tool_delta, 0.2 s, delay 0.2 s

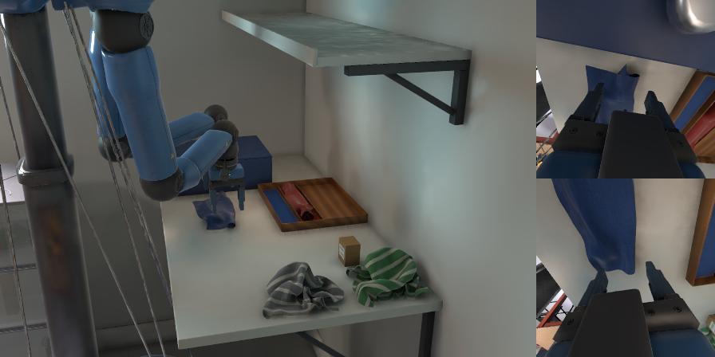R -125 647 1499, 1 100 0, 97 -1 22, 70. L -166 647 1684, 0 100 0, 98 0 22, 74. Base. Camera 709, 0 35 94, 100 1 0

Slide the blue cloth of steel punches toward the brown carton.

R500500523500500500497 L499499523500500500497 B500500500
